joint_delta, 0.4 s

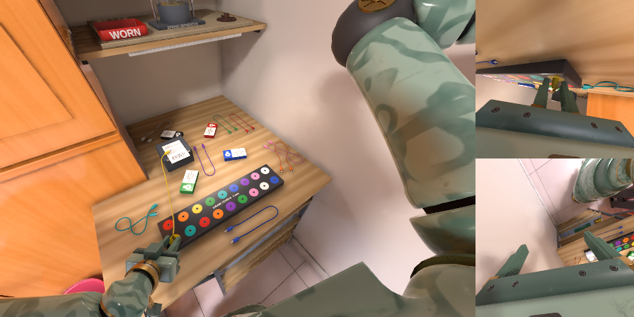R joints 111 6 61 131 18 123 -6, 141 -489 380, 0 0 -100, 0 100 0, 110. L joints 65 40 -119 127 7 -80 121, 373 89 45, 69 -35 -63, 43 90 -2, 22. Torso joints 354. Base. Head -20 47. Camera 135 -28 591, 64 -24 -73, -34 -94 0

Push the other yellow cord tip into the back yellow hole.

R499500501498500501501500 L547520539575636423500494 B500500500
